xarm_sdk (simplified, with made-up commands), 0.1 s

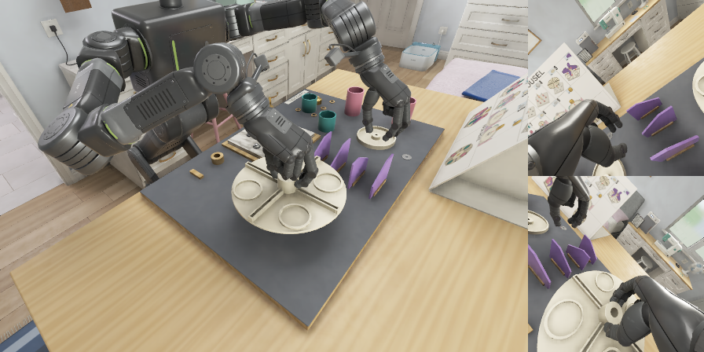R 604 -177 992, 0 0 -100, 96 27 0, 32, tips 15 21 124, 24 68 126, 6 68 125, -10 41 62, -21 40 56. L 670 70 990, 0 0 -100, -100 0 0, 26, tips 15 -26 125, 24 -67 126, 6 -67 125, -10 -40 66, -21 -39 59. Base. Camera 839 -500 1341, -51 55 -66, 76 65 -5
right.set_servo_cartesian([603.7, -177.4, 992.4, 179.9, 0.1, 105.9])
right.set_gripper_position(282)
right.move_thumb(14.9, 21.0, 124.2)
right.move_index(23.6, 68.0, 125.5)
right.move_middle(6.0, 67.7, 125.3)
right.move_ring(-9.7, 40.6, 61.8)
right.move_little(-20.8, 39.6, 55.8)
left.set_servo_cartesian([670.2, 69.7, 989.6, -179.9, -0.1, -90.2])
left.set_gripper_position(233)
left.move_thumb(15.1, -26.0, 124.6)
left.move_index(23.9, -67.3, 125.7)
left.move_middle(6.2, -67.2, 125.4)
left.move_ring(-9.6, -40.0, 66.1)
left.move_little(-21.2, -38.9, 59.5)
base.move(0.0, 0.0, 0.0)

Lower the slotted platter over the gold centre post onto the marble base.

right.set_servo_cartesian([570.3, -145.9, 1048.0, 180.0, 0.1, 105.9])
right.set_gripper_position(153)
right.move_thumb(16.9, 43.0, 119.0)
right.move_index(22.0, 56.4, 122.5)
right.move_middle(5.9, 56.3, 121.3)
right.move_ring(-9.7, 40.6, 58.8)
right.move_little(-20.7, 39.6, 54.3)
left.set_servo_cartesian([670.6, 69.9, 989.2, -179.9, -0.2, -90.2])
left.set_gripper_position(237)
left.move_thumb(15.1, -25.6, 124.8)
left.move_middle(6.2, -67.8, 125.4)
left.move_ring(-9.7, -39.9, 66.0)
left.move_little(-21.0, -38.8, 59.5)
base.move(0.1, 0.1, 0.0)
